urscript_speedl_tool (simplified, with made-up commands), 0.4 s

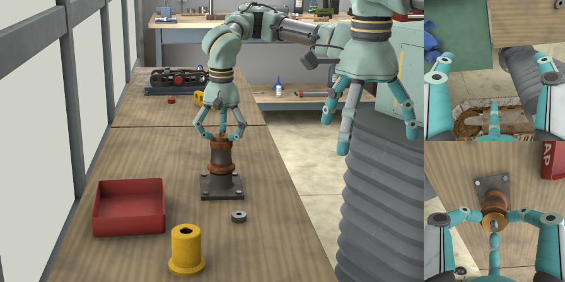R 25 454 1263, 0 100 0, -81 0 59, 45, tips 0 -31 133, 27 15 132, -26 15 132. L 239 276 796, 0 100 0, -46 0 89, 142, tips 0 82 147, 71 -41 147, -71 -41 147. Base. Camera 1448, 0 34 94, 100 0 0

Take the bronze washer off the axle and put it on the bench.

right: speedl(in_tool([-0.001, 0.000, 0.004, 0.00, 0.00, 0.00]), a=5)
right: rq_move(177)
right: set_thumb([0.000, 0.003, -0.001])
right: set_index([-0.005, -0.003, -0.001])
right: set_middle([0.007, -0.003, -0.001])
left: speedl(in_tool([-0.001, -0.001, 0.000, 0.00, 0.00, 0.00]), a=5)
left: rq_move(0)
left: set_thumb([0.000, 0.000, 0.000])
left: set_index([0.000, 0.000, 0.000])
left: set_middle([0.000, 0.000, 0.000])
set_base([0.000, 0.000, 0.000])
